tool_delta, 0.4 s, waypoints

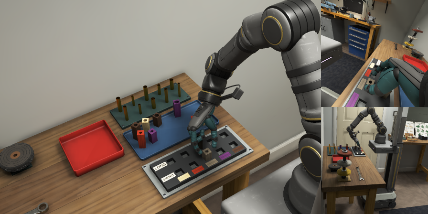R 57 791 712, 22 87 -44, -89 0 -45, 19, tips 13 18 104, 13 62 105, 6 36 57. Base. Camera 1673, -6 67 74, 100 8 0

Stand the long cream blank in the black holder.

R514500477500500500502t500499500i500502500m500500505 B500500500
